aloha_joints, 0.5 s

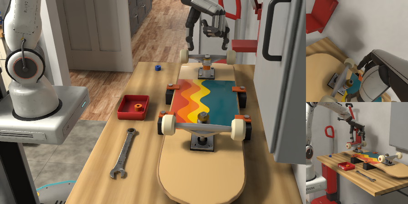R joints -27 9 100 -51 52 31, 644 198 171, 4 -20 -98, 100 0 4, 64, tips 21 9 177, 21 125 178, 9 62 106, -14 57 93, -30 56 85. Torso joints 492. Base. Camera 647 -903 573, -16 85 -50, 99 16 -4
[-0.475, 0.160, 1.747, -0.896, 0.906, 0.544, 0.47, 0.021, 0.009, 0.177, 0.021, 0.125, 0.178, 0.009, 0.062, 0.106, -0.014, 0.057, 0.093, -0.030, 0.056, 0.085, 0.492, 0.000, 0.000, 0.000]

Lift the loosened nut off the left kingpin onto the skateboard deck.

[-0.548, 0.241, 1.683, -1.137, 1.160, 0.878, 0.26, 0.022, 0.027, 0.164, 0.023, 0.100, 0.157, 0.009, 0.062, 0.106, -0.014, 0.057, 0.093, -0.031, 0.055, 0.085, 0.492, 0.000, 0.000, 0.000]
